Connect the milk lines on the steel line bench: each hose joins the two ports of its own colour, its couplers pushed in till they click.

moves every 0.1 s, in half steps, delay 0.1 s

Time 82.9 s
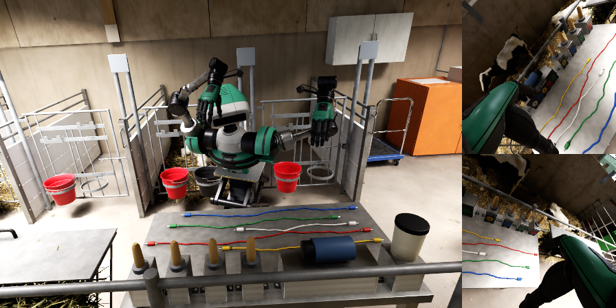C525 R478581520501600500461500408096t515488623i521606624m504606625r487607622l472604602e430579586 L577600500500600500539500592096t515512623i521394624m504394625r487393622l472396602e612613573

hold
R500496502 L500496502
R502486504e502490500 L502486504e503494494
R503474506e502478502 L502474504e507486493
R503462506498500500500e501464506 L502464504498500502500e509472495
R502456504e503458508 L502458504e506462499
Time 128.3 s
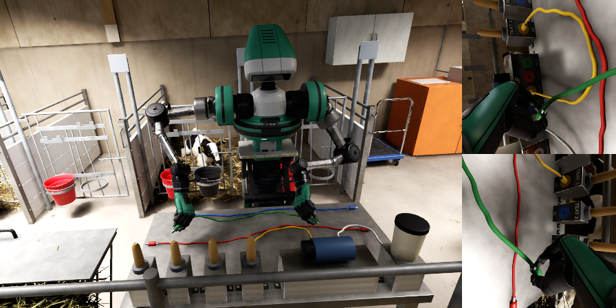C525 R439672462452586481571525434004t513533624i516559626m507545563r490543556l478542551e411585554 L569672466554572456568493573003t515464624i515438625m507456563r490457556l478458551e632642549

R520500454492454484500 L438500458504546498500
R520500452486454484500 L438500458504544500500
R518502454482454486500 L436502456504544500500
R518504454478456490500 L436502454504544498500
R518510454476458492500 L434504450504544498500
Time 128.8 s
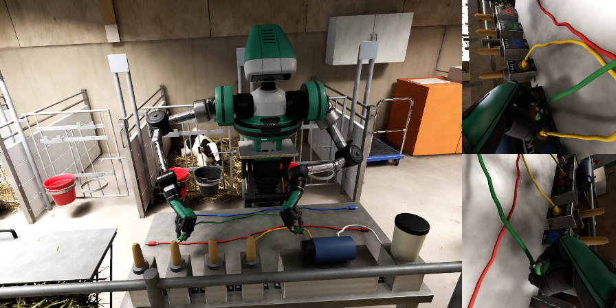C525 R445672448477587456594508467004t518533624i516559626m507545563r490543556l478542551e412593550 L551672453534572440592489538002t515464624i516438625m507456563r490457556l478458551e629639536

R516516454474458492500t501522492i504478491e518552474 L434508448504544500500
R510522458476462494500t500519493i503481492m500500499 L446518448504540500500
R506526464478470498500t500517494i503483494r499501499 L462530450504532500500
R504528474484480500500t499515495i502485495 L480534460502520500500
R504524480492490500500 L494530474500510500500
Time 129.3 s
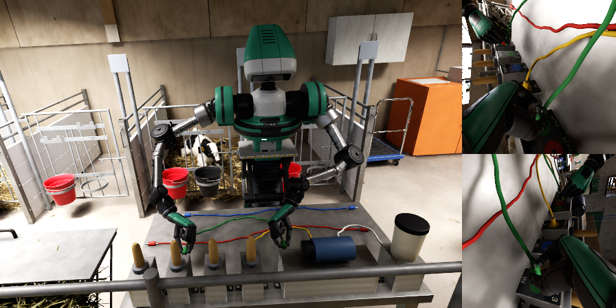C525 R449677436499576435600500498004t517533624i516560626m507545562r490543556l478542551e418607543 L536677439514574434599486505002t515464624i516438625m507456563r490457556l478458551e622634520

R502514490496496500500 L500518488t504474488i504528487m500499500
L500508498500502502500t504477490i503525489
Lt504485495i502517494m500499499
Lt503490497i498513495
Lt505491498i493514495
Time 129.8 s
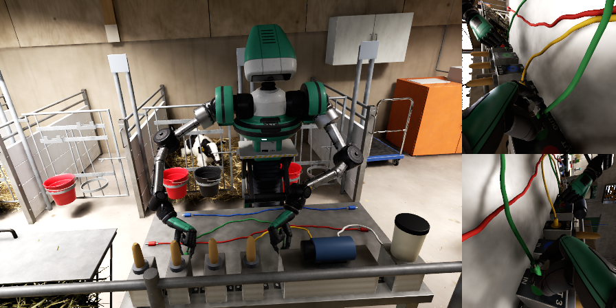C525 R449680434501574433600500501005t516533624i515560626m507545562r490543555l478542551e420612541 L536680437511573433599487502002t513463623i522438625m507455562r490457556l478458551e620633518

Lt505489497i498513496
Lt504487496i501512496
hold
Lt501486495
hold
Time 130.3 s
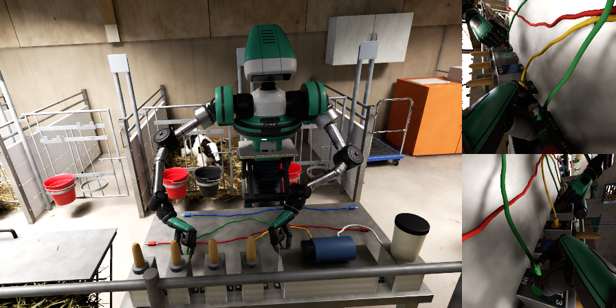C525 R449680434501574433600500501005t516533624i515560626m507545562r490543555l478542551e420612541 L536680437511573433599487502005t518466625i515439625m507455562r490457556l478458551e620633518

R498500496500498500500 L502500496502502500500t499487496
R494500486502492500500 L508498488502508500500
R492498478502488500500 L512498482502510500500
R494498476 L512498478502508500500
R496500480500496500500 L506498482
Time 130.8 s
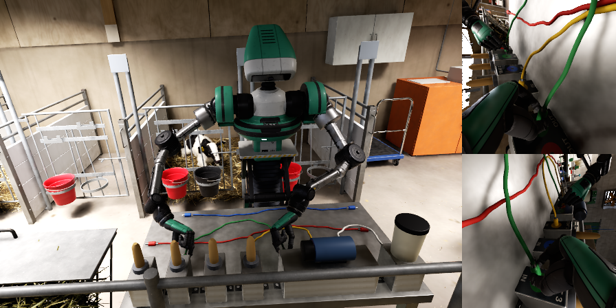C525 R448680431505575434600500507005t516533624i515560626m507545562r490543555l478542551e422613537 L537680434508574434599486496004t517466624i515438625m507455562r490457556l478458551e621631516

R498500486 L502498486
R500498488 L500500490
R500498490 L500500488t498487496
R502500488 L500498488
R500500484t500515495i503483494m500500501 L502498486i502513496
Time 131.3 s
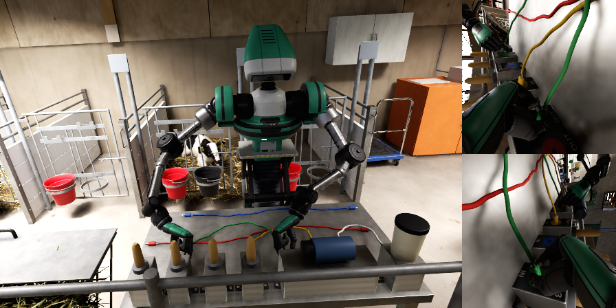C525 R448680428506575434600500508004t516533624i515560626m507545562r490543555l478542551e425615533 L538680431507575434599486495004t518466624i515438625m507455562r490457556l478458551e620629514

R500500482t500518494i504480492 L502500482t498483494i503516494m499500501
R500500480t499521492i504477490 L504500478t498480493i503519493
R500502482t499524491i504474489 L504500478t498477491i504522491
R500500486t499527489i503472487 Lt498475489i504524489
Rt499529487i503470485 Lt498473488i505527488
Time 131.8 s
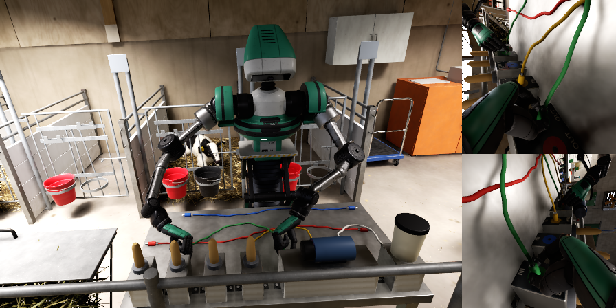C525 R448680426506575434600500508004t518533624i518559626m507545563r490543555l478542551e427616530 L538680429507575434599487495003t518465624i517439625m506455563r490457556l478458551e619628513

hold
Rt499529488
L502500486
hold
R500500490t499518494i503481493 L504500488t499483494i503517494
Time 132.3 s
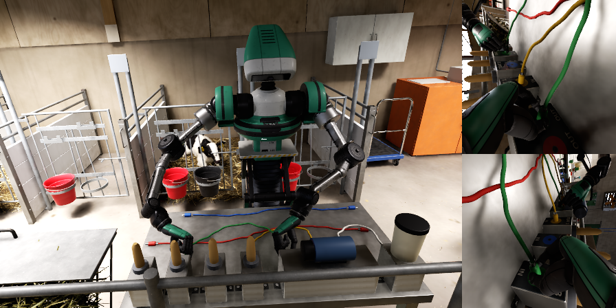C525 R448680426506575434600500509004t518533624i516559626m507545563r490543555l478542551e427616530 L538680429507575434599486495003t518465624i515439625m506455563r490457556l478458551e619628513

R500498496t500503499i501497499 L502498494t500497499i501503499
R500498506498502500500t500499500i500501500 L500500502496498500500t500501500i500499500
R500502516490504500500t500499500i500501500 L498504514490496500500t500502500i500499500
R500506526484508500500t500499500i500501500 L498506524484496500500t499502500i499499500e514518526
R500506534480510500500t501498500i500502500 L494506534480496500500t500502500i500498500
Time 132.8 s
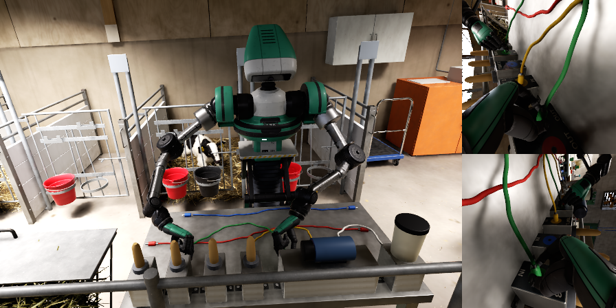C525 R448680427504572430600500506007t518531624i515562626m507545563r490543555l478542551e425616534 L538681430508572431599486497007t518467624i516436625m506455563r490457556l478458551e620630515

R500504530482508498500t499495500i499506499m500499503r500498502l500499502e482496544 L494504532480496500500t500502500
R500502516490504498500t498496500m500498504r500499503l500499503 L496502518i500499500
Rt498498500i500503499m499499508r500498507l501498506 Lt499504500i500501500m500500502r500502502l500501501
Rt498500500r500499504l501499504 Lt498503500i499500500m500502507r500502506l500500503
Ri500499500r501497504 Lm500501504r500502505l500501504
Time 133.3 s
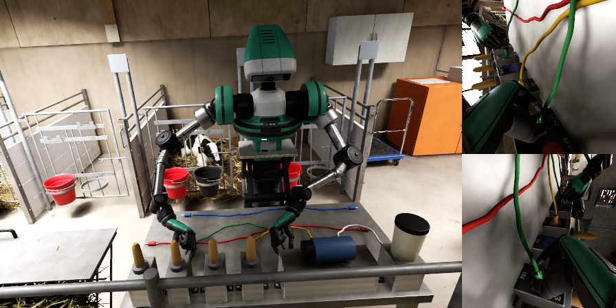C525 R448681432501564424600500501013t516527624i515567625m506543569r490541560l478540555e421615543 L537681435510564424599486501011t517471624i516435625m506455564r490458557l478459551e622635521

Rm500500502r500498503l500500502 Lm500501507r499499505l501502506
Rm500500502r500499503 Lt499501500m500499504r500500505
R500498502m500500502 L500498502m500499504l500500503
R500498502m500500502r500501502l500500502 Lm500500502r500501503l500500502
Lm500500502
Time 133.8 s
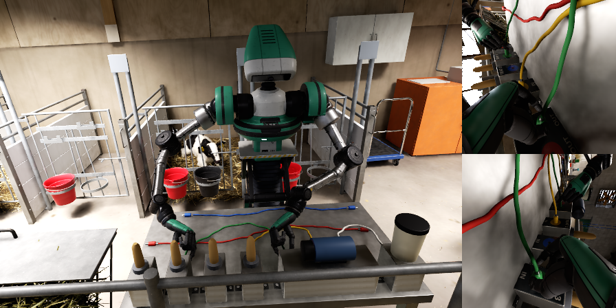C525 R448681432501565424600500501013t515527624i515567625m506543573r490539564l478540558e422615543 L537681435510564424599486501013t515473624i515434625m506456571r490459565l478460558e622635521

Rl501500501
Rl501499501 Lm500500502
Rt500502500i500499500 Lt500498500i500501500
R500500498t500505500i500495500 L502496500t500495500i501504500
R500498496498500502500t500505500 L502496498498498500500
Rt500505500i501495500 L502496498t499495500i500504500
Rt500504500i501495500 Lt500496500i500504500
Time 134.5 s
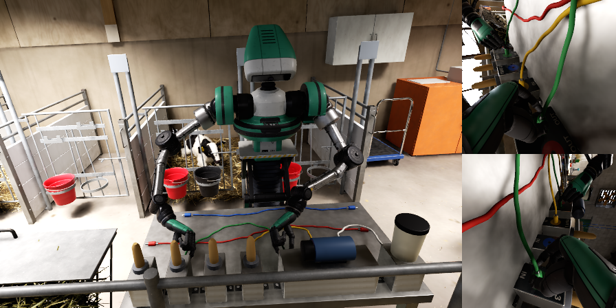C525 R448680432501564423600500501007t515531624i515563625m506543574r490540566l479539560e422615543 L537681435510564423599486502007t515469624i516437625m506456574r490460566l478461559e622635521

R500500500t500504500i501495500 L500500500t500496500i500504500
R500500498t500504500i500495500 L500500498t500496500i500504500
R500498494t500505500i500495500 L500498494t500496500i501504500
R500496490t500505500i499500500 L500496490t500498499i500502499
R500496482t500507498i501492498l500500499 L502496484t501488496i502512496m500500498r500500498l501500499
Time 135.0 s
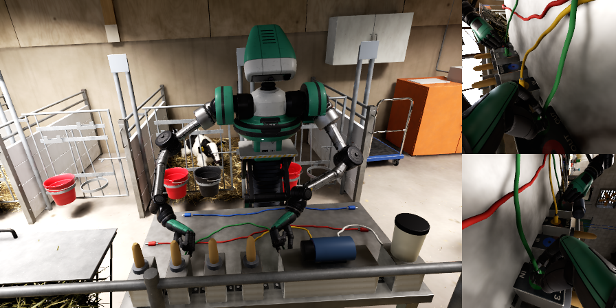C525 R448680431501564423600501501000t516536625i516557626m506543574r490540566l479539560e422615542 L537680435510563423599486502001t515465625i516441626m506456574r490460566l478461559e622635521

R502496474t500511496i502488496m500500498r500500498l500500498 L504496478t501477490i504521490m500500497r500500497l501500497
R500496468t499511496i502487496m500500497r500500497l500500497 L506498472t501471487i505527487
R498498464t499513495i502486495m500500497 L506500468t500474488i504525488m500500497r500500497
R498498462t499514495i502485495m500500497r500501498l501501498 L508502464t498480492i502519492m500500497r500500497l501499498
R498502466 L508502462t499485495i502514495m500500497l500499498
